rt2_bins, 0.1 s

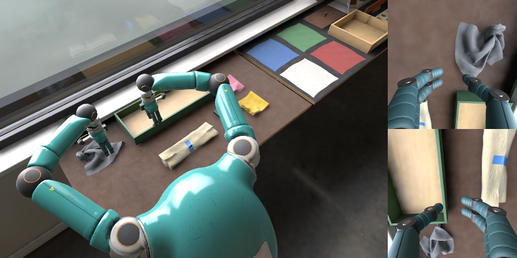R 555 -125 145, 0 1 -100, -100 -1 0, 34, tips 0 -26 146, 12 25 147, -12 25 147. L 552 124 143, 0 -1 -100, 100 0 0, 37, tips 0 28 146, 12 -26 147, -12 -26 147. Base. Camera -201 196 1119, 48 -36 -80, -62 -79 -2

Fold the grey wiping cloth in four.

0 128 128 128 128 128 128 186 128 128 128 128 128 128 128 128 128 128 128 128 128 128 128 180 128 128 128 128 128 128 128 128 128 128 138 128
